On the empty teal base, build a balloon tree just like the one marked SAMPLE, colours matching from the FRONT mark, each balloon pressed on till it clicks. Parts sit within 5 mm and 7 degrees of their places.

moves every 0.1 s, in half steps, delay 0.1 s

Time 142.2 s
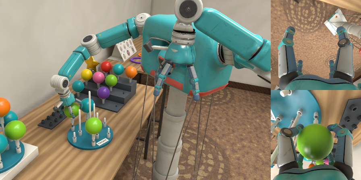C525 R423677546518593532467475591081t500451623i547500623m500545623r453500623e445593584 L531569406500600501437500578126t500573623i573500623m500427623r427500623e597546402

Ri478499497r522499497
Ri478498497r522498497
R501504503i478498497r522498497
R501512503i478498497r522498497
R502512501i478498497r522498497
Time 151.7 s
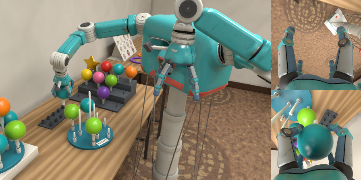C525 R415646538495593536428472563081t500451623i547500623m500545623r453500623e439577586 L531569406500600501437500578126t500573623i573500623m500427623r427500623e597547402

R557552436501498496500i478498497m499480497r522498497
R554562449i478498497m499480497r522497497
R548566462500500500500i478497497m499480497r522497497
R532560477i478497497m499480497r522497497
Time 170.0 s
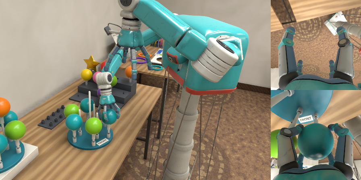C525 R476678534518594470596476483081t500451623i548500623m500545623r454500623e493603612 L498569438500600500475500597126t500573623i573500623m500427623r427500623e555547407

R502510501i478498497m501479496r522498496
Ri478498497m501479496r522498496
Ri478498497m501479496r522498496
R501494503i478498497m501479497r522498497
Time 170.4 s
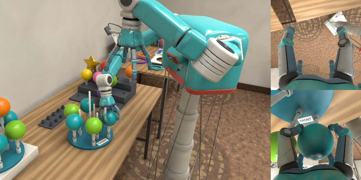C525 R476680534518593470596476483081t500451623i548500623m500545623r454500623e494604612 L498569438500600500475500597126t500573623i573500623m500427623r427500623e555547407

R501486503i478498497m501479497r522498497
R500482500i478498497m501479497r522498497
R500482500i478498497m501479497r522498497
Ri478498497m501479496r522498496
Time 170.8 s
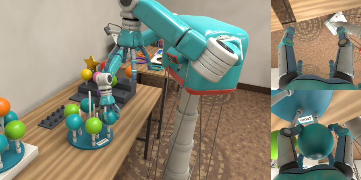C525 R476679534518594470596476483081t500451623i548500623m500545623r454500623e494604612 L498569438501600500475500597126t500573623i573500623m500427623r427500623e555547407

Ri478498497m501479496r522498496
Ri478498497m501479496r522498496
Ri478498497m501479497r522498497
Ri478498497m501479497r522498497
R502504501i478498497m501479497r522498497
R502512501i478498497m501479496r522498496
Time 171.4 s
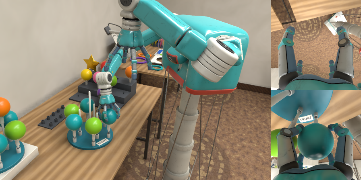C525 R476677534518594470595476483081t500451623i548500623m500545623r454500623e493603613 L498569438500600500475500597126t500573623i573500623m500427623r427500623e555547407

R502512501i478498497m501479496r522498496
R502508501i478498497m501479496r522498496
Ri478498497m501479496r522498496
Ri478498498m501479497r522498497
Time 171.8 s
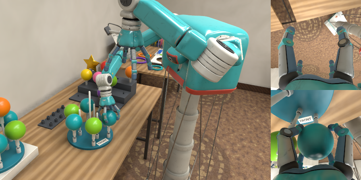C525 R476680534518594470595476483081t500451623i548500623m500545623r454500623e494604612 L498569438500600500475500597126t500573623i573500623m500427623r427500623e555547407

Ri478498498m501479497r522498497
Ri478498497m501479497r522498497
Rt500510499i483498498m501484498r516498498
Rt500503500i494499500m500494500r506499500
R500496500t500499500i501500500m500501500r499500500
Rt500498500i502500500m500502500r498500500
Rt500497500i503500500m500503500r497500500
R502496501t500496500i504500500m500504500r496500500
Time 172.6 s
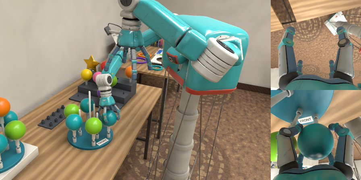C525 R476680534518594470595476483086t500449623i551500623m500548623r452500623e494604612 L498569438500600500475500597126t500573623i573500623m500427623r427500623e555547407

R502492501t500489500i512500500m500514500r487500500
R499482504m500514500r487500500
R497470508501500498500
R496464511
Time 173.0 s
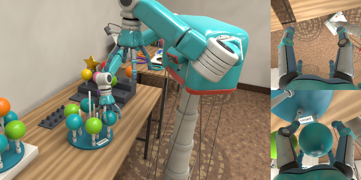C525 R476678534518594470596476483108t500439623i561500624m500560624r440500623e494603612 L498569438500600500475500597126t500573623i573500623m500427623r427500623e555547407

R494458517
R495444530
R497432550500502500500
R502430571500510500500e493456583
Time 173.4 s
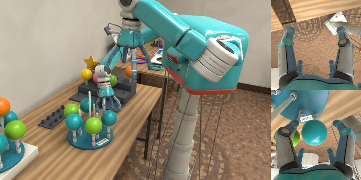C525 R474667540519594470595475482112t500437623i562500623m500563623r438500623e491599618 L498569438500600500475500597126t500573623i573500623m500427623r427500623e555547407

R509436586501516498500
R513446594501520498500
R513454598499524497500
R511460600498524499500
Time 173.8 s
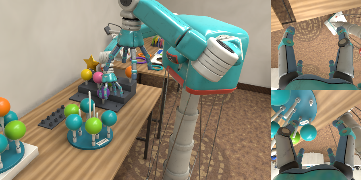C525 R476653561514593467591475468112t500437623i563500623m500563623r438500623e494588645 L498569438500600500475500597126t500573623i573500623m500427623r427500623e555546407

R512468602500524500500
R511476606501526498500
R510484608499526497500
R508492607498524499500
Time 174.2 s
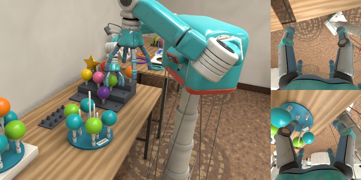C525 R478648581509593465584474452112t500437623i563500623m500563623r438500623e502581660 L498569438501600500475500597126t500573623i573500623m500427623r427500623e555546407

R506498606500524500500
R504502608500526500500
R502504607498526499500
R499506608498526499500
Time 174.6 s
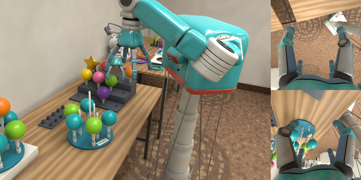C525 R479649605502593463573474437112t500437623i563500623m500563623r438500623e517571675 L498569438501600500475500597126t500573623i573500623m500427623r427500623e555546407

R497508607500526500500
R494508606500524500500
R489510607500524500500
R487510606500522500500
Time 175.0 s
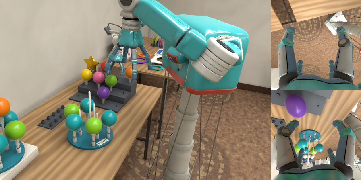C525 R477651629495593463560473425112t500437623i563500623m500563623r438500623e528561682 L498569438500600500475500597126t500573623i573500623m500427623r427500623e555546407

R487512606500518500500
R485514607500510500500
R482518604
R481530593e496528499
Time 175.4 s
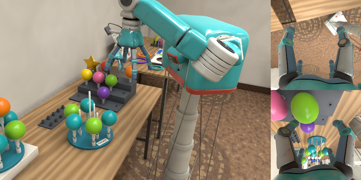C525 R474654652491593464552473419112t500437623i563500623m500563623r438500623e533557684 L498569438500600500475500597126t500573623i573500623m500427623r427500623e555546407

R482540574
R485544541
R491542512
R496524499
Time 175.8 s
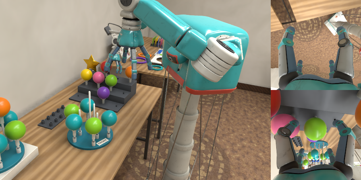C525 R470663665491593463552473419112t500437623i563500623m500563623r438500623e531566684 L498569438500600500475500597126t500573623i573500623m500427623r427500623e555546407

R501506498
hold
hold
R498516489t500505500i496500500m500496500r504500500
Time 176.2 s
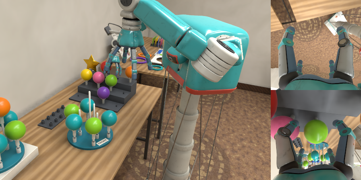C525 R470665665491593464552473419112t500437623i563500623m500563623r438500623e530569683 L498569438500600500475500597126t500573623i573500623m500427623r427500623e555546407

R496536477t500506500m500495500r505500500
R496544475i496500500r505500500
R497542480t500503500i496500500m500495500r505500500
R497536484i495500500m500495500r505500500
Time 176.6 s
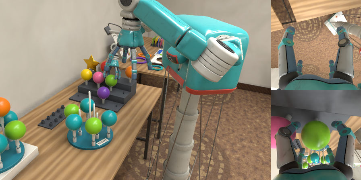C525 R469673661491593464552473419102t500443623i559500623m500558623r442500623e528574681 L498569438500600500475500597126t500573623i573500623m500427623r427500623e555546407

R500526489t500501500m500495500r505500500
R500512494t500502500i495500500m500495500r505500500
R501502498t500503500i495500500m500495500r505500500
Rt500504500i495500500m500495500r505500500
